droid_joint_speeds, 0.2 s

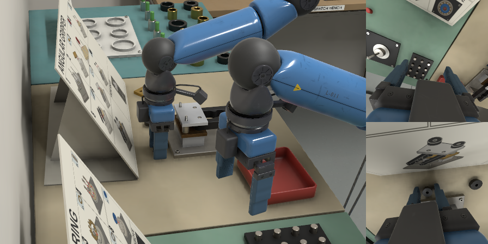R joints -9 32 45 0 -77 8, 602 -137 12, 1 0 -100, 1 -100 0, 38. L joints 0 18 95 0 -114 14, 534 217 163, 0 0 -100, 24 -97 0, 94. Torso joints 803. Base. Camera 819 961 770, -20 -83 -52, -98 22 4

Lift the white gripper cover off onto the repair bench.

[0.00, 0.00, -0.01, 0.00, 0.01, 0.00, 0.63, 0.00, 0.00, 0.00, 0.00, 0.00, 0.00, 0.00, 0.000, 0.000, 0.000, 0.00]
